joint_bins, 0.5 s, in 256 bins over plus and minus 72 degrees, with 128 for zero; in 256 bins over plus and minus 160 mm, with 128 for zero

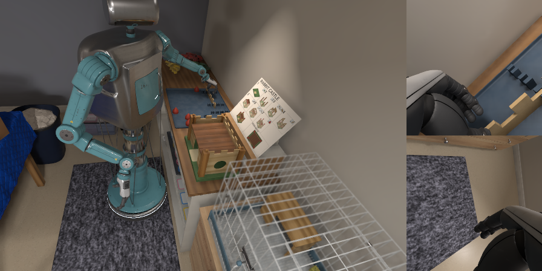R joints -22 22 -16 94 -15 -76 52, 156 -361 732, -53 -18 -83, 74 -57 -35, 96, tips 15 -12 123, 21 106 124, 4 106 125. L joints -26 53 22 60 72 -25 -8, 252 729 874, 5 4 -100, -80 -60 -7, 20, tips 15 -29 124, 21 -64 125, 4 -65 126. Torso joints 449. Base. Camera 678 -838 1774, -20 73 -65, 91 38 15

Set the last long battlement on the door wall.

128 128 128 128 128 128 128 255 128 128 128 128 128 128 128 128 128 141 124 121 114 135 132 112 54 128 128 128 128 128 128 128 128 128 128 128 128 128
